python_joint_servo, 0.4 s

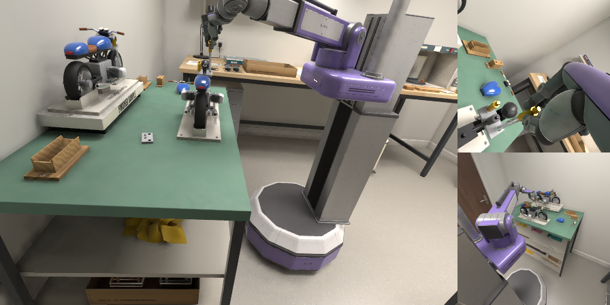R joints -33 96 106 -61 -106 74, 599 147 1123, -6 -45 -89, 51 -78 36, 4, tips 14 39 121, 23 57 122, 6 58 122, -8 28 65, -17 31 57. Torso joints 703. Base. Camera 596 1099 1201, -10 -87 -48, -99 6 11
arm.servo_j([-0.573, 1.680, 0.106, -1.062, -1.857, 1.293])
arm.gripper.move(0.004)
arm.move_thumb(0.014, 0.039, 0.121)
arm.move_index(0.023, 0.057, 0.122)
arm.move_middle(0.006, 0.058, 0.122)
arm.move_ring(-0.008, 0.028, 0.065)
arm.move_little(-0.017, 0.031, 0.057)
torso.move(0.703)
base.move(0.000, 0.000, 0.000)

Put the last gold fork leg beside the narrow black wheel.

arm.servo_j([-0.569, 1.670, 0.103, -1.059, -1.848, 1.300])
arm.gripper.move(0.000)
arm.move_thumb(0.015, 0.050, 0.117)
arm.move_index(0.022, 0.053, 0.121)
arm.move_middle(0.006, 0.052, 0.120)
arm.move_ring(-0.008, 0.028, 0.064)
arm.move_little(-0.016, 0.031, 0.058)
